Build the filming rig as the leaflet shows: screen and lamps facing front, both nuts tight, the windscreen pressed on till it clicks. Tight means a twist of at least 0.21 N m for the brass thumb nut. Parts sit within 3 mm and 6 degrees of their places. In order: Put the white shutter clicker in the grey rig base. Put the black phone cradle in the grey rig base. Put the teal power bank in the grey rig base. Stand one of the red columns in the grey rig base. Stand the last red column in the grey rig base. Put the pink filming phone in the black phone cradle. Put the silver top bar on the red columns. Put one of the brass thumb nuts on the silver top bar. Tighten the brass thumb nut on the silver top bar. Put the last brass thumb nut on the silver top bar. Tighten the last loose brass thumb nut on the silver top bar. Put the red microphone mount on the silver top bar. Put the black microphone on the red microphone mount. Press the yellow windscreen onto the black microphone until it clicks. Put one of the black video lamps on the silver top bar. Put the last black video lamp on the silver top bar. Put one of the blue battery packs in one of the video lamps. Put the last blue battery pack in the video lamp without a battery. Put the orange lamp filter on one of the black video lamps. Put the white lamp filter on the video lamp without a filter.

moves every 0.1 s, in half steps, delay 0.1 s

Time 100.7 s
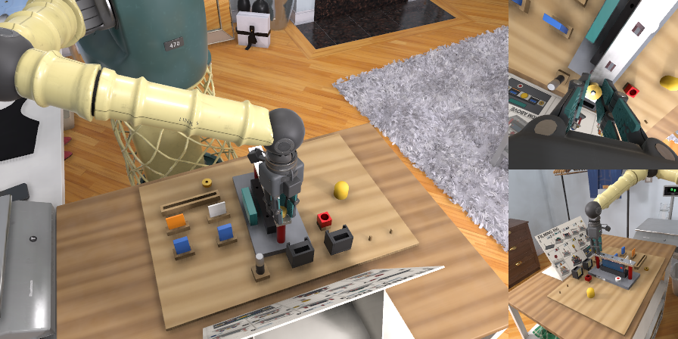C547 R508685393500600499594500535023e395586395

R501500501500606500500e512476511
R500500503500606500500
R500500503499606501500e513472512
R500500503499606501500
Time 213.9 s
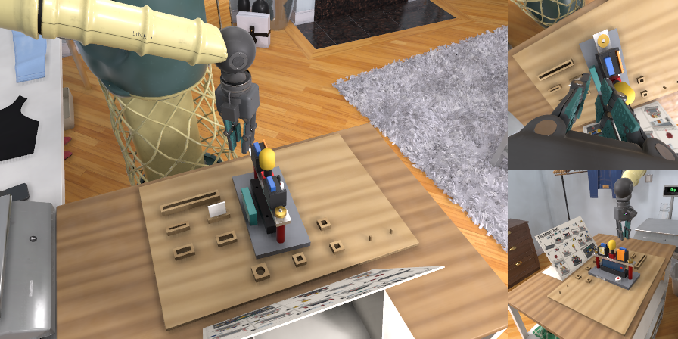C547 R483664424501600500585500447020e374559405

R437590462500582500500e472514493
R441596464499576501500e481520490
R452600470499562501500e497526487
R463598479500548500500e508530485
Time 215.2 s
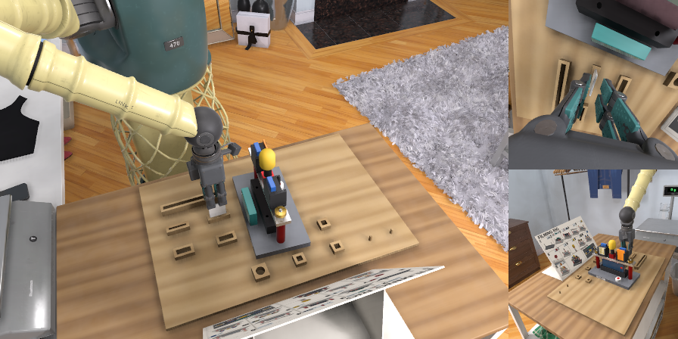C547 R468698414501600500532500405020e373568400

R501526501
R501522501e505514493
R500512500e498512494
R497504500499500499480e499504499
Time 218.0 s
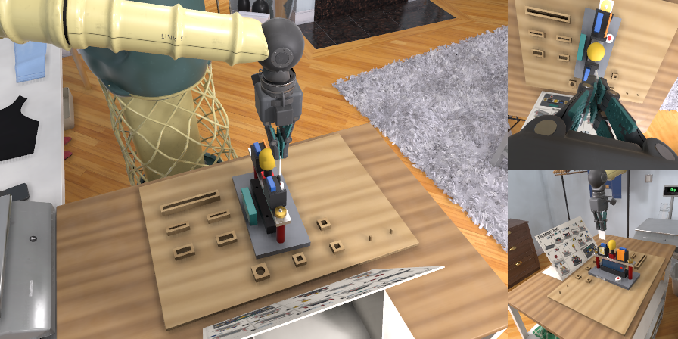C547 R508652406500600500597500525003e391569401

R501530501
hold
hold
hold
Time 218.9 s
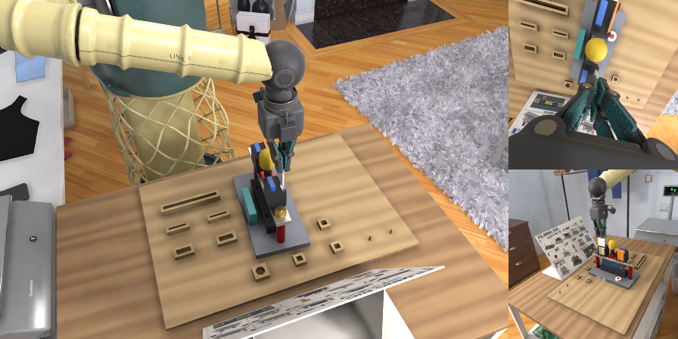C547 R508658406501600500597499526003e391571400

R500510500500500500500
R500508500
R500508503
R500510503
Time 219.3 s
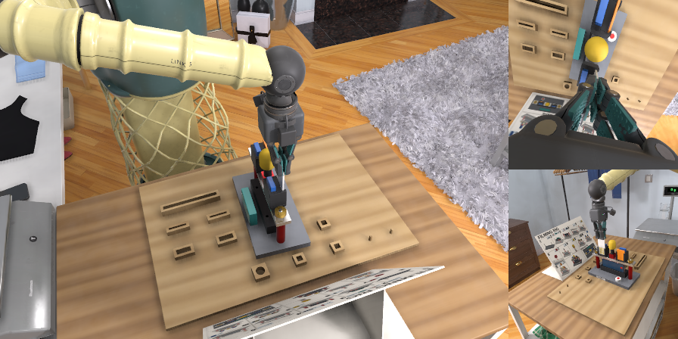C547 R508660405501600500597499526003e392572400

R500510500
R500510500
R500510500
R500510500
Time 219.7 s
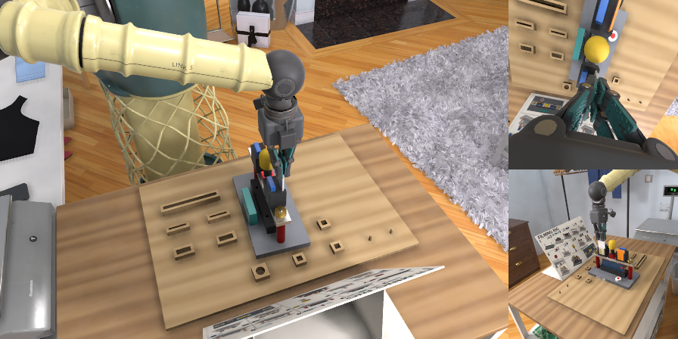C547 R508662405501600500597499526003e392572400

R500510500
R501510501
R501510501
R500510500e500510494
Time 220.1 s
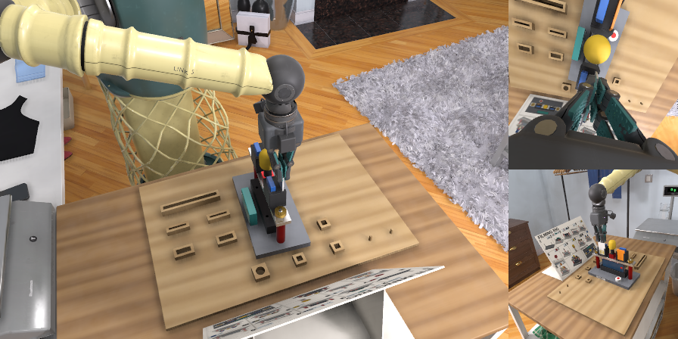C547 R508665405501600501597499526003e392573400

R500510500
R500510500
R500510503
R500510503
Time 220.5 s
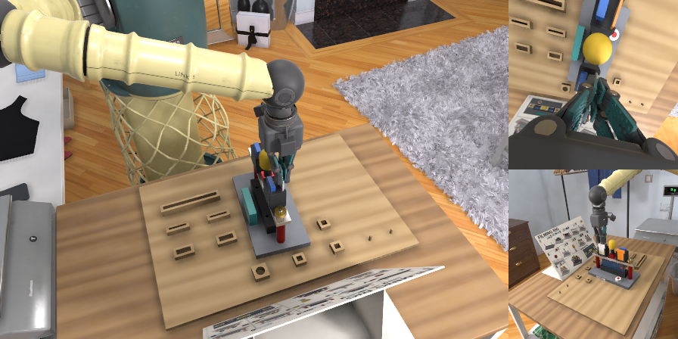C547 R508667405501600500597499526003e393575399

R500510500
R500510500
R500510500
R501510501
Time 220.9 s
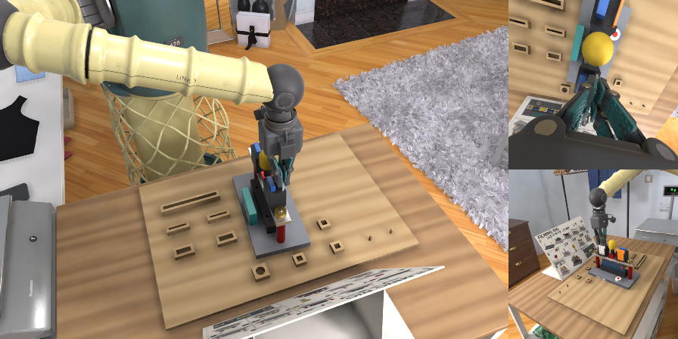C547 R508669405501600500597499526003e393575399

R501510501
R500510500
hold
R499502501
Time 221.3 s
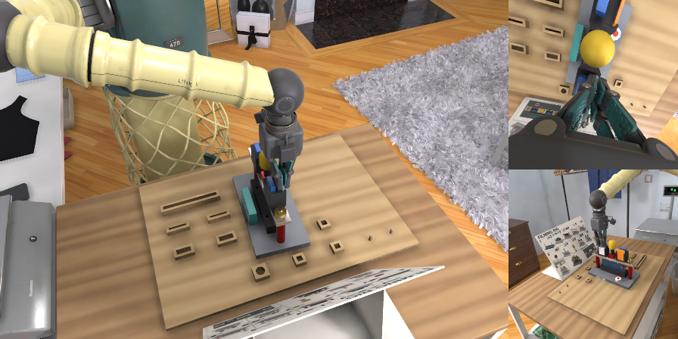C547 R508672406501600500597499526003e394576398

hold
hold
R500502500500500500514
R501502501500500500503
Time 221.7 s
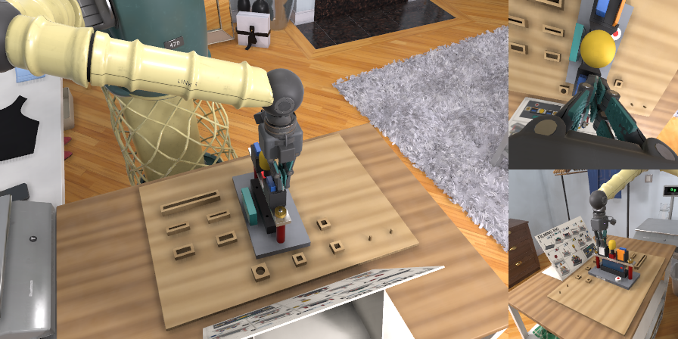C547 R508672406501600500597499526003e394576398

R501496501
R501478501
R497456505500500500540e490486504
R487428522500500500540e477470510
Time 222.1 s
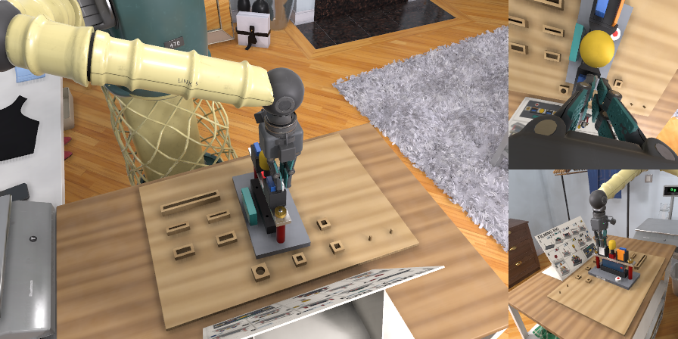C547 R508670406501600500597499526008e393575399

R476408540500500500540e466452516
R465404557500500500536e461446519
R462420563e462452518
R469456549e474470513
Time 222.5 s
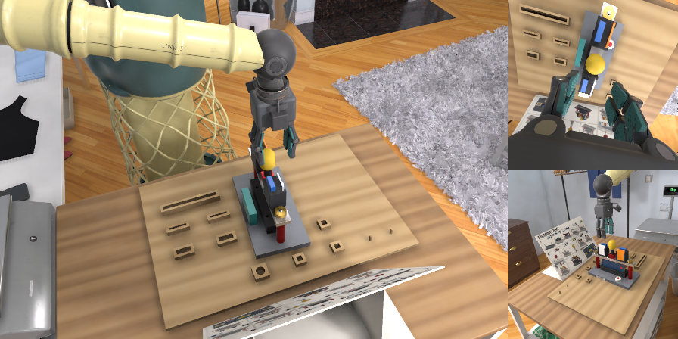C547 R503651415502600500597499526070e384564403

R481486530e487488506
R492500512
hold
hold
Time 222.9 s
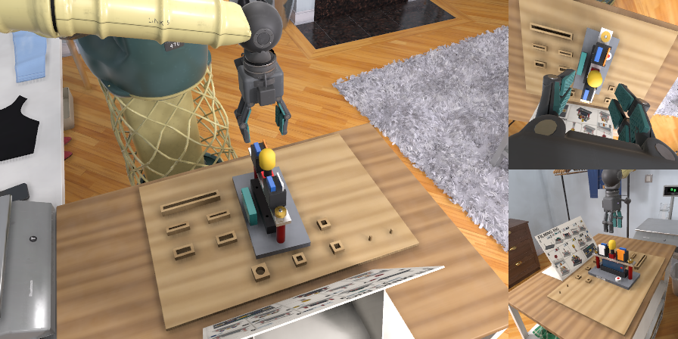C547 R499647420501600500597499526070e382562403

hold
R501500501
hold
hold
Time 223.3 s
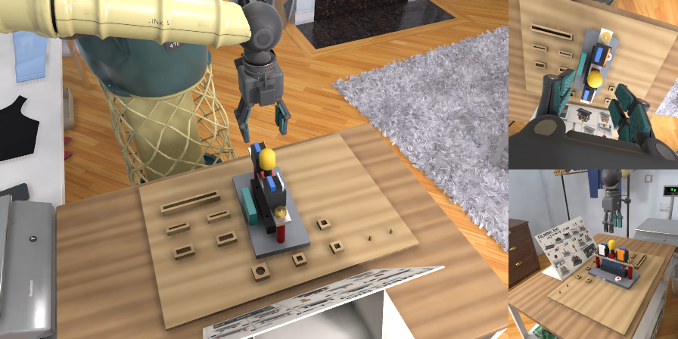C547 R499647420501600500597499526070e382562403

hold
hold
hold
hold
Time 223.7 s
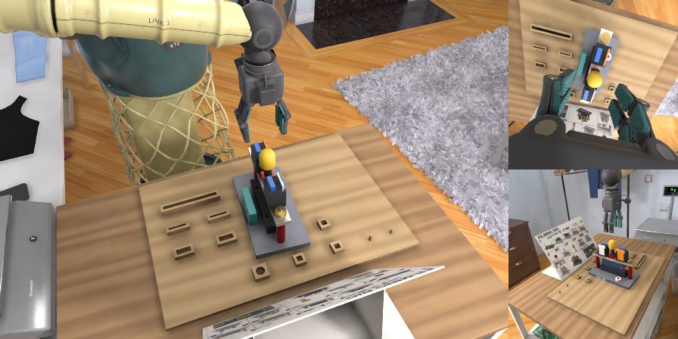C547 R499647420501600500597499526070e382562403

done
